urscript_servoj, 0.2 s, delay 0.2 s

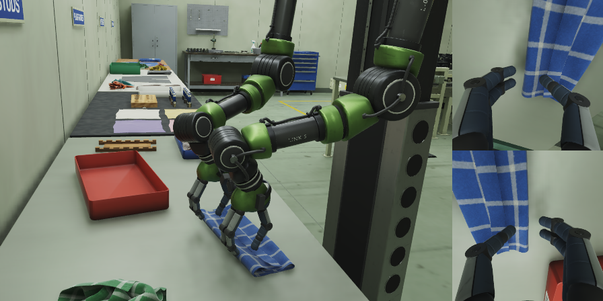R joints -21 3 74 12 -109 21, 388 -85 866, 10 0 -100, 100 0 10, 38, tips 0 -28 146, 12 27 147, -12 27 147. L joints -18 3 74 11 -110 19, 392 103 865, 9 0 -100, -100 0 -9, 38, tips 0 28 146, 12 -27 147, -12 -27 147. Torso joints 840. Base. Camera 814 765 1316, -46 -84 -29, -88 47 4
servoj([-0.3649, 0.0463, 1.2985, 0.2156, -1.9071, 0.3745]) # right
rq_move(178) # right
set_thumb([0.000, -0.028, 0.146]) # right
set_index([0.012, 0.027, 0.147]) # right
set_middle([-0.012, 0.027, 0.147]) # right
servoj([-0.3182, 0.0452, 1.2965, 0.1876, -1.9171, 0.3321]) # left
rq_move(178) # left
set_thumb([0.000, 0.028, 0.146]) # left
set_index([0.012, -0.027, 0.147]) # left
set_middle([-0.012, -0.027, 0.147]) # left
set_torso([0.840])
set_base([0.000, 0.000, 0.0000])

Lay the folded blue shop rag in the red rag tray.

servoj([-0.3472, 0.1371, 1.1189, 0.2306, -1.9140, 0.3484]) # right
set_middle([-0.012, 0.027, 0.146]) # right
servoj([-0.3002, 0.1365, 1.1150, 0.2023, -1.9215, 0.3054]) # left
set_base([0.000, 0.000, -0.0003])
